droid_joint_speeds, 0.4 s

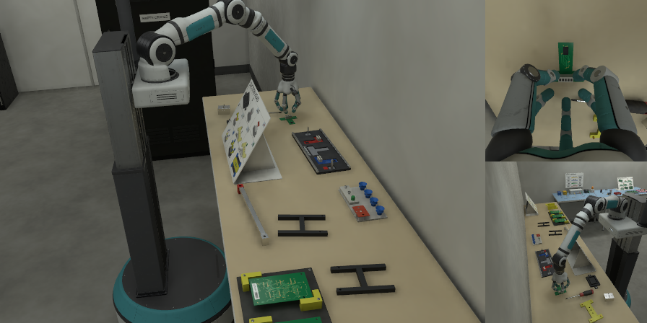R joints -31 70 66 0 43 -101, 621 341 55, 0 0 -100, -67 74 0, 45, tips 0 -31 146, 29 -9 146, 18 25 146, -18 25 147, -29 -10 146. Torso joints 871. Base. Camera 228 -1739 977, 6 87 -50, 99 -10 -5

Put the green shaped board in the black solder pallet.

[0.00, 0.12, -0.10, 0.00, -0.03, 0.00, 0.74, 0.000, 0.001, 0.003, -0.003, 0.000, 0.000, 0.001, 0.000, 0.003, 0.003, -0.003, 0.000, 0.003, 0.000, 0.000, 0.000, 0.000, 0.000, 0.000]
